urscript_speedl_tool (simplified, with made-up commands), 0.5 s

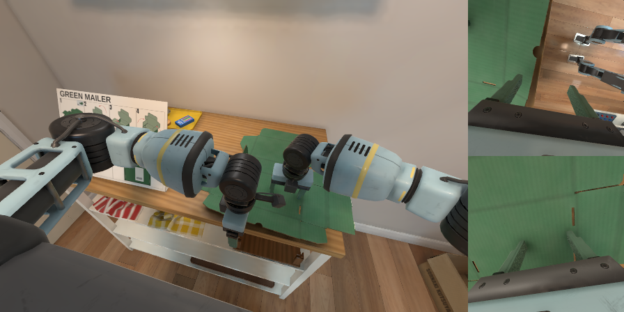R 174 516 358, 2 99 10, 97 0 -25, 80. L 13 478 226, 0 100 2, -29 2 -96, 91. Base. Head 15 44. Camera 532, 0 69 72, 100 0 0

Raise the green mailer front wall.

right: speedl(in_tool([0.000, 0.000, 0.000, 0.00, 0.00, 0.00]), a=5)
right: rq_move(70)
left: speedl(in_tool([-0.047, 0.080, 0.073, -0.03, 0.00, 0.00]), a=5)
left: rq_move(45)
set_base([0.000, 0.000, 0.000])
set_head([0.00, 0.00])
